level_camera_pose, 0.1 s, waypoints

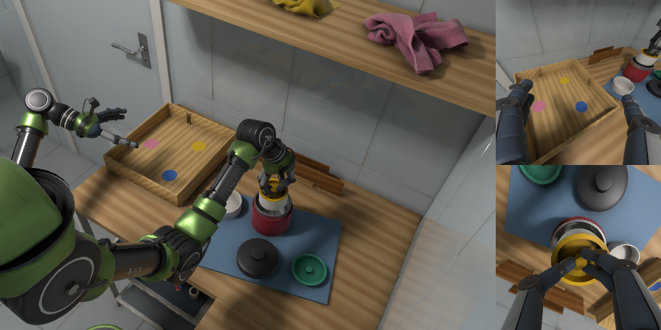R 119 902 736, 0 100 0, -98 0 -19, 5, tips 0 -11 143, 12 12 145, -12 11 145. L -324 836 900, 80 45 38, 43 0 -90, 126, tips 0 75 145, 12 -74 147, -12 -74 147. Base. Camera 1071, 3 74 68, 100 -5 0
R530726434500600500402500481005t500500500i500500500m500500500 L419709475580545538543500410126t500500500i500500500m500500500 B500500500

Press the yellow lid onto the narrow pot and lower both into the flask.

R530737434500600500402500481000t500521488i500481491m500482491 L419709475580546538543500410126
